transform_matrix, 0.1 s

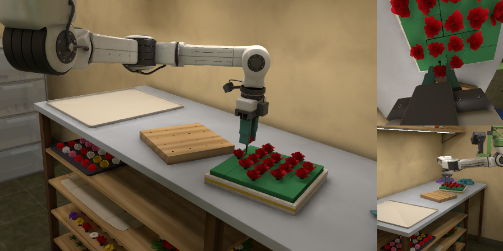R 854 -135 90, 0 0 -100, -98 -19 0, 28. Base. Camera 9 -755 484, 66 67 -33, 73 -69 4
matrix: 0.188 -0.982 -0.002 0.854 -0.982 -0.188 0.005 -0.135 -0.005 0.001 -1.000 0.090; gripper: 0.028
base: 0.000 0.000 0.000

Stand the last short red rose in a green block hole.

matrix: 0.188 -0.982 -0.001 0.854 -0.982 -0.188 0.004 -0.135 -0.004 0.000 -1.000 0.077; gripper: 0.027
